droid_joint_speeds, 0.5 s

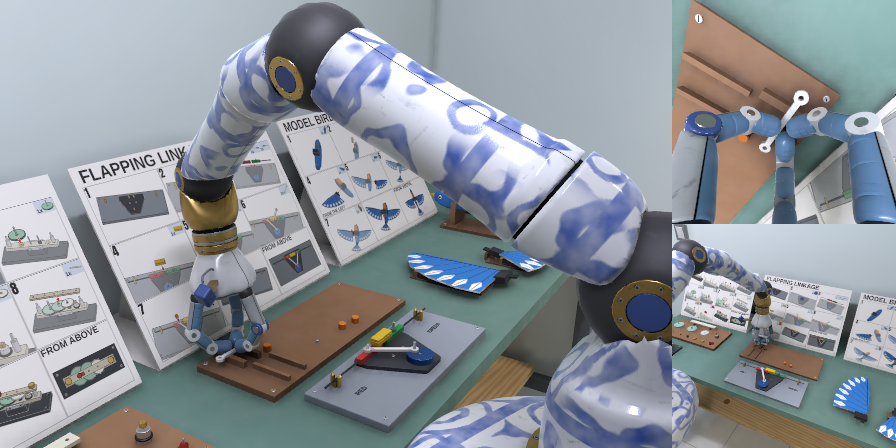R joints -22 57 -24 75 21 61 -23, 587 68 19, -14 -5 -99, 94 31 -15, 6, tips 0 -12 132, 9 6 131, -8 6 131. Torso joints 522. Base. Camera -156 478 485, 74 -59 -32, -62 -79 1

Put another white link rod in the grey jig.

[0.03, -0.18, -0.10, 0.21, 0.10, 0.04, 0.30, 0.99, 0.000, 0.000, 0.000, 0.000, -0.001, 0.002, -0.001, -0.001, 0.002, 0.000, 0.000, 0.000, 0.000]
